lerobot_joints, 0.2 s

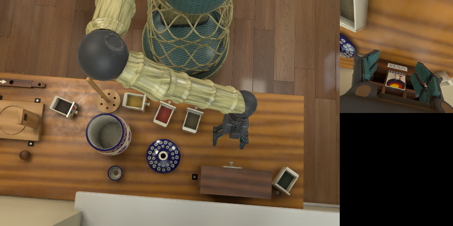R joints 119 11 51 111 -100 -58 112, 710 69 107, 42 -7 -90, 19 98 1, 88. Torso joints 601. Base. Camera 793 -162 1291, -17 2 -99, 7 100 0
{"j1.pos": 119.1, "j2.pos": 11.2, "j3.pos": 51.5, "j4.pos": 111.3, "j5.pos": -100.4, "j6.pos": -57.7, "j7.pos": 111.9, "grip.pos": 79, "t1.pos": 601.4, "forward.pos": 0.0, "left.pos": 0.0, "turn_left.pos": 0.0}

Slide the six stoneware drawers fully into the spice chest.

{"j1.pos": 121.7, "j2.pos": 12.9, "j3.pos": 51.5, "j4.pos": 118.0, "j5.pos": -101.1, "j6.pos": -59.5, "j7.pos": 118.2, "grip.pos": 78, "t1.pos": 600.5, "forward.pos": -0.1, "left.pos": 0.0, "turn_left.pos": 0.0}
